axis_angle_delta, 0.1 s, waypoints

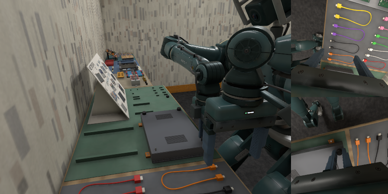R 327 123 67, 0 0 -100, 0 100 0, 17. L 367 314 159, 0 -1 -100, 100 -1 0, 90. Base. Camera 570 576 407, -12 -92 -37, -99 15 -5

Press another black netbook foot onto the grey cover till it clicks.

right position: 0.0 -0.1 -0.1; rotation: 0.93 -0.02 0.35 0.4; gripper: 0.0
left position: 0.0 0.0 0.0; rotation: 0.99 0.11 -0.03 0.7
base: 0.0 0.0 0.0
